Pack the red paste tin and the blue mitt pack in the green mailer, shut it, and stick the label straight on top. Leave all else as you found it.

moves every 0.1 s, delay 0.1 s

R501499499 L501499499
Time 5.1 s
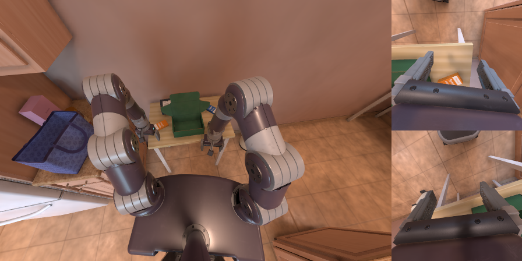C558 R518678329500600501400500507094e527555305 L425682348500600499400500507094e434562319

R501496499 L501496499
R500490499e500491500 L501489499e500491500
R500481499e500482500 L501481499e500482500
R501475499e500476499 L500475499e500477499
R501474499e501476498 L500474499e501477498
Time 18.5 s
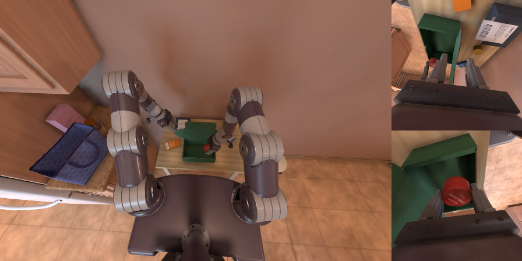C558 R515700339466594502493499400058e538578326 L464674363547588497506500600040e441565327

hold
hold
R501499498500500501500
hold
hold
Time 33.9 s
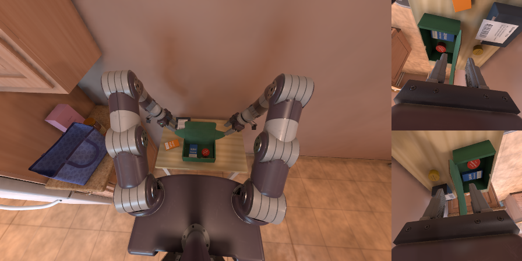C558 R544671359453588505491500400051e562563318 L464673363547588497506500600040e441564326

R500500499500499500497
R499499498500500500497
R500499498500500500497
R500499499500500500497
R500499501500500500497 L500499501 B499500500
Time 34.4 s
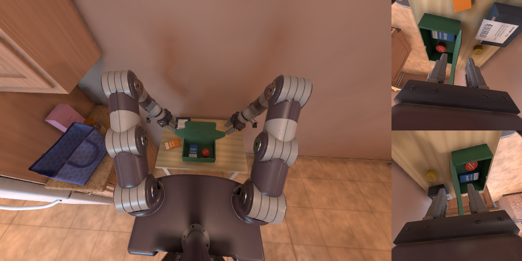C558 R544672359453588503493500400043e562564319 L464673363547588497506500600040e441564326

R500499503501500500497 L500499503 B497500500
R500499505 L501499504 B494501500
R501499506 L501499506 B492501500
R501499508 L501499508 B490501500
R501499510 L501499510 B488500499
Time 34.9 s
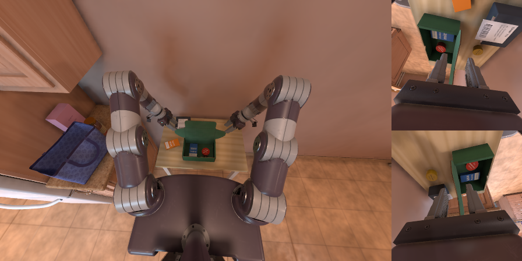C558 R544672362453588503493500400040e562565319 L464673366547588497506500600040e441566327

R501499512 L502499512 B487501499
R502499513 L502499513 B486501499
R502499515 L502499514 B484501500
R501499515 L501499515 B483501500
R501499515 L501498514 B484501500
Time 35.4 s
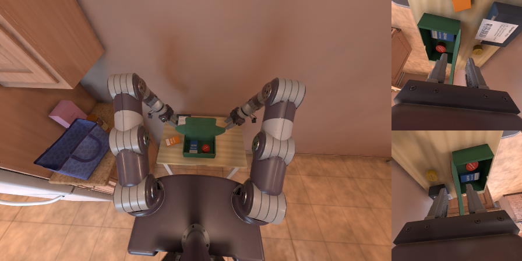C558 R545672368453588503493500400040e562568321 L465673372547588497506501600040e442569329

R502499514 L501499514 B485501499
R502500515 L501500514 B485501499
R502500514500500500500 L502500513 B485501499
R501499512 L501499512 B487501500
R501499509 L501498510501499500500 B489501500
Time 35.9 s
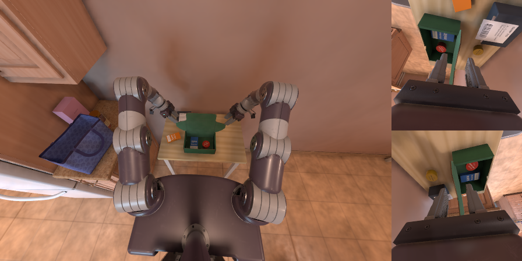C558 R546672376453588503493500400040e562574324 L465673380547588497506501600040e443574332

R500499508 L501498508 B490501500
R500500507 L501500506 B492501500
R501499504 L501500504 B495501500
R501499502 L500499502 B497500500
hold
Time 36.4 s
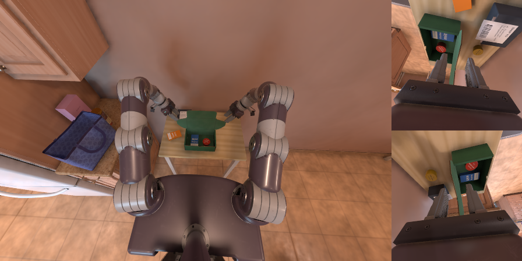C558 R546671381453588503494500400040e562577327 L466673385547588498505500600040e443577334

hold
hold
hold
R497505500500500500497 L502504499500500500496
R495512502 L506511500500501500486
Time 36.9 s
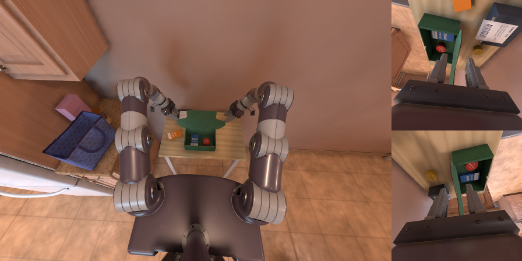C558 R546672381453588503493500400038e562578327 L466673385547588498505500600040e443577334

R492520503500500500490 L510518500
R490523503500500500483 L511521500500501500494
R490520501 L510519499
R492515499 L508514499
R495507498 L504506498
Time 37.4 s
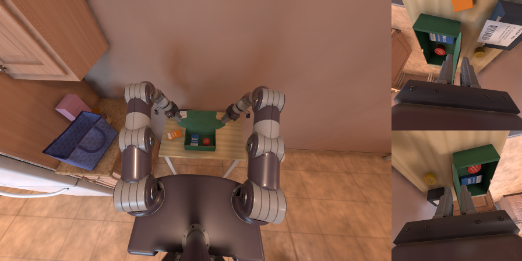C558 R542681382453588502494499400020e560585329 L470682385547588496507501600020e446583336

L501501498
hold
R500499499501500499480 L500499499500499500480
hold
R500499499500500500500
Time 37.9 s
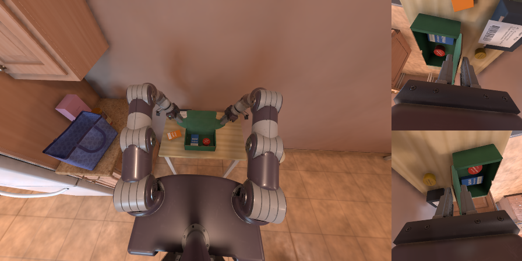C558 R541683383453588503493500400011e559586330 L471684385547588497506500600019e446584337

hold
hold
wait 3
R500499497
hold
hold
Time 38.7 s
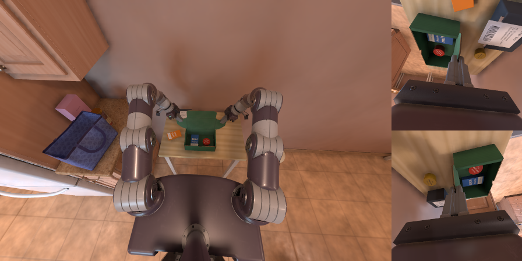C558 R541683382453588503493500400002e559585330 L471684385547588497506500600002e446584337

hold
R500499497500503500500 L499499497501497500500
R499499495501507500500 L499499495502493500500
R499499492503513500500 L500499492503487499500
R498499489504518501500 L500499490504482499500
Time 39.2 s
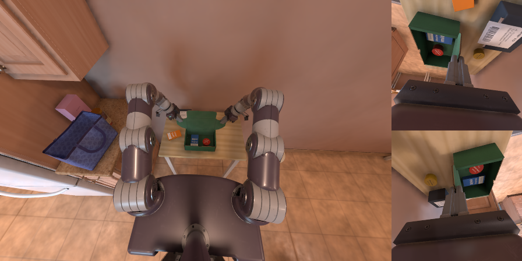C558 R541683382454588508487502401002e559581328 L471684384547588502499498600002e446581335

R497500487504521501500 L501499488504479498500
R496500487503522501500 L502500487504478498500
R496500488503522502500 L503500488504478498500
R495501488504521502500 L503501488504479498500
R495501487505521502500 L504501487505479497500
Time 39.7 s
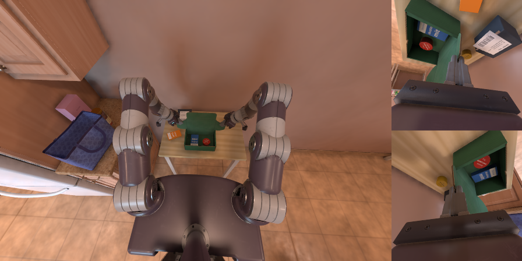C558 R540684377459586530454508412002e558574325 L472684379545586524465492593002e447573332

R494502487505521502500 L504502487505479497500
R494502489505521503500 L505502488505479497500
R494502490504521503500 L505502490504479496500
R494501492503521503500 L506502492503479496500
R494501495502522504500 L506501494502479496500
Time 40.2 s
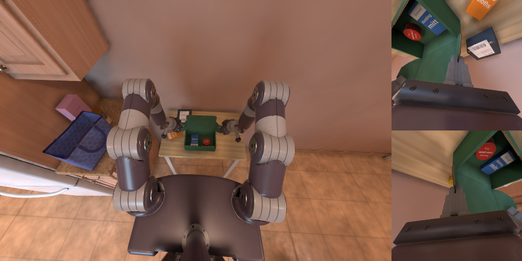C558 R537685371472580553421512440002e551571323 L474685373534581549429488569002e454572327

R493500496501522504500 L506501494501479496500
R493500497500522504500 L506500495500479495500
R493499497500522504500 L506500496500478495500
R494499498500522504500 L507500496500478495500
R494499498500521504500 L507500497500479495500
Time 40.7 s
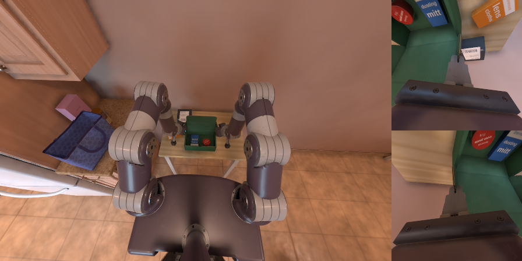C558 R534686369490578562403507476002e539572323 L477686371518578560407493537002e465573324

R494500498501521505500 L507500497501479495500
R493501496504520505500 L507502495504480495500
R494504492509518504500e473515505 L505504491509482495500e514507497
R497508488515511502500 L502509487515489495500e523529502
R499512484520504500500 L500513484520496497500
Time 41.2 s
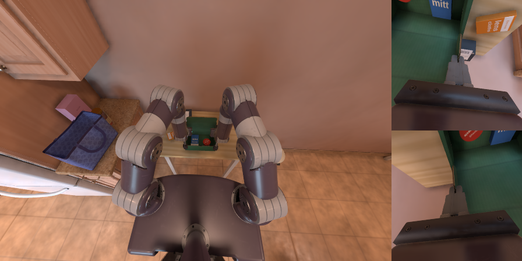C558 R530687368505573568400499508002e528575323 L480687369503574567400500505002e475576322

R501515484522500498500 L498516483522500499500
R501515485522499498500 L497516484523501499500
R500516486522500498500 L498518485522500499500
R500518487522501498500 L498519486522500499500
R500518489522500499500 L498519487522500499500
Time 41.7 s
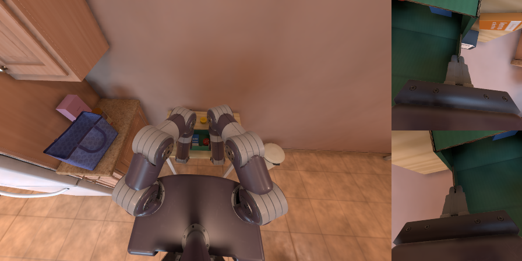C558 R530695361507543590400498509002e519604326 L480695362504543590400502504002e485603322

R500518490521500499500 L498519489521500498500
R500515492516500499500 L499516492516500498500e498547481
R500510494510500500500 L499511493510500499500
R501505497505501500500 L499505495505500499500
hold
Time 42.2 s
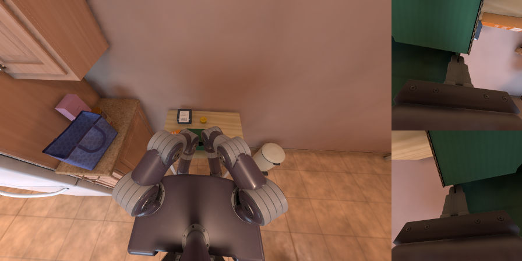C558 R530702356507511599400497508002e515632320 L480702358505511599400502505002e486630314

hold
hold
L499498500497499499510
R501499500499501501510 L499495501494499499520
R501496501498501501507 L500489500489500500500
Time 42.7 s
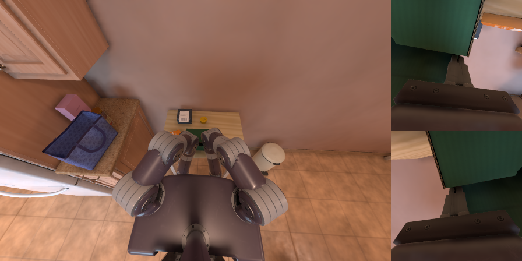C558 R530702356508511599400498508002e515632320 L480702358505511599400502505004e486629314

R500493501495500501515 L501483499485500500500
R499487500489500501500 L501477491483500500500
R499481497484500501500 L499473484484502501500
R500475488482500502500 L497474489490509503500
R503472483483499504500 L496477500498518503500
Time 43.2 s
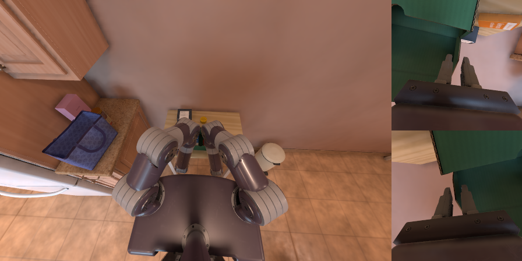C558 R530696356507529595400497509022e515613323 L479692354506538592400502506022e484602317

R512475490487497512500 L497478509504525503500
R523479503492496522500 L498478514508529502518
R533479515494495529500 L501478515510531502500
R535477525495494532540 L502478513512531501500
R526480536493490532540 L501479509512531501500
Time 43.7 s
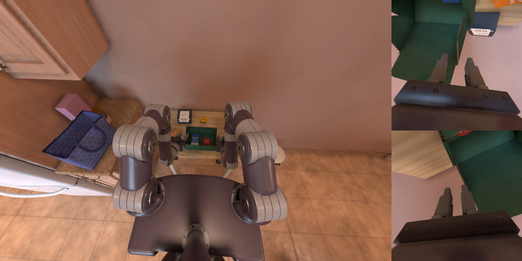C558 R539685355492546588404472506022e543595328 L479682359541533585411495545040e456597326

R511487545491485529540e558475492 L498480507513531502500
R491498546488479522540e529488500 L496481506513531502500
R475508543486474515540e507506509 L496483505513531502500
R464518536486471509540 L496485503512530503500
R459522529487470505532 L496485500512530503500
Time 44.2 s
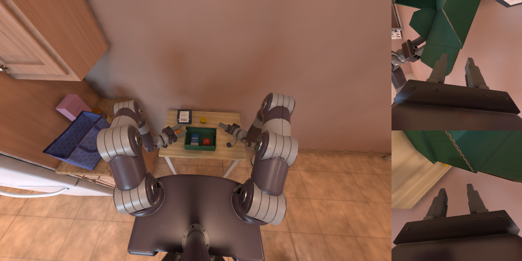C558 R538683379443549566428431489062e567589328 L478672363582517554450477584040e430594326

R457526520488469502500 L496486498512530503500
R458527514489469501500 L496488497512529503500
R463526508489473500500 L496490496510525502500
R470523502490478499500 L496492496508520501500
R480516499493485498500 L497494497505514501500
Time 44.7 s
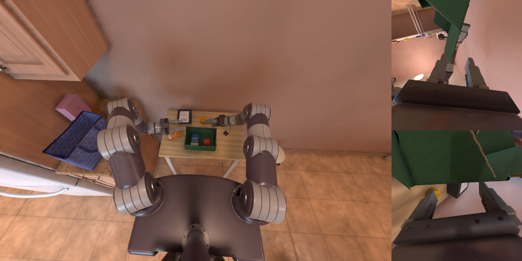C558 R517697387419556518442424471090e557613334 L476667362598515512495458591040e427595329

R488509498496491499500 L499496498503509501500
R495503498 L500497498
L501498498501501500500
hold
hold
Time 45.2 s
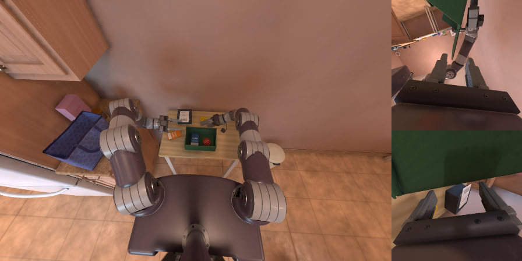C558 R512700387418557505444423468090e554620334 L475665362599516502506455589040e427596330

hold
L500499499
R500501497 L503500498501500500497
R501503494501500500500 L507503497502501500497
R501504492 L514505496504501500491
R501505491501500500500 L521507496504501499500
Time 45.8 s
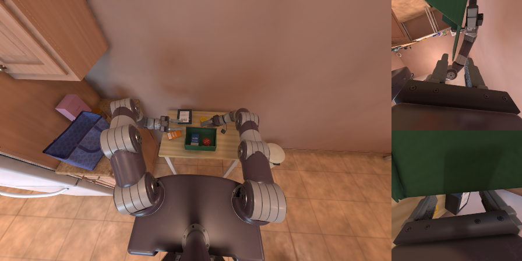C558 R512701386418557506444423468090e555620334 L477666362599516501506453588028e428596330

R501504493 L522506497503500500492
R501501496 L518504498
L511501499
L505500498
hold
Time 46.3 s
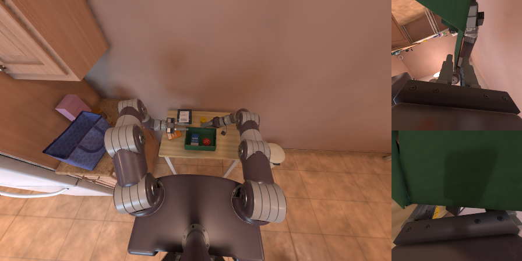C558 R512703384418557506444424467090e555619334 L486669361599515502507450586020e434598331

hold
L500499499500500500480
hold
hold
hold
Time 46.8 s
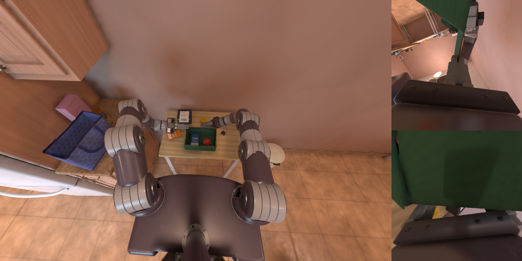C558 R512703384418557506444424467090e555619334 L486669361599515502506450586002e434597331

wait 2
R500499498501500500500 L500500497505500499500
L500502494512500499500
L500506490522500498500
R500499499501499500500 L499510487530501498500
L499512487534501498500
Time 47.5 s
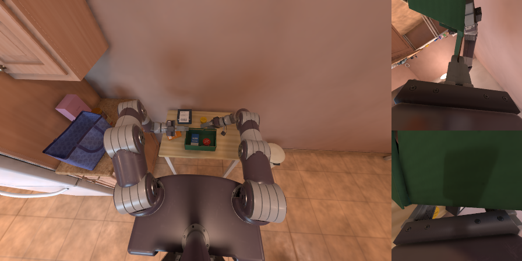C558 R512703384418557506444424466090e555619334 L485671358599513505505432573002e433599331

L500513489536500498500
R500499498 L500515491536499498500
R500499497501499500500 L500515493536499498500
L500516495536499498500
L500516496536499498500
